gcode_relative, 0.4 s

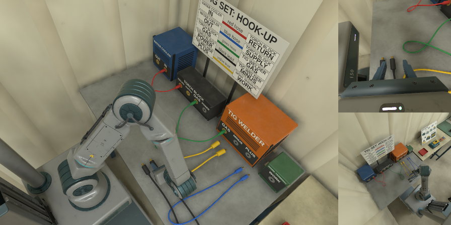R 338 -101 941, 14 72 -68, 98 -19 0, 46. Base. Camera 80 -389 1852, 41 41 -81, 75 -66 5

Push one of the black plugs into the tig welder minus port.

G91 G1 X-7.2 Y-8.2 Z-15.1 A0.0 B0.1 C2.2 S45.5
